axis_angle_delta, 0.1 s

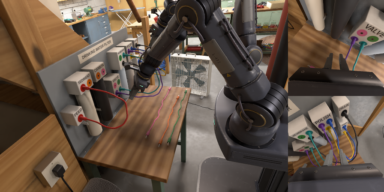R 523 -208 344, 54 -12 -83, -39 -91 -12, 20. L 567 59 174, 56 10 -83, 36 -92 13, 20. Base. Camera 211 716 613, 35 -78 -52, -94 -33 -12

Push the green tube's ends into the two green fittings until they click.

right position: -3.8 -0.2 -3.0; rotation: -0.10 0.14 -0.99 9.6
left position: -2.6 1.2 -1.7; rotation: 0.10 0.14 0.99 9.1
base: 0.0 0.0 0.0
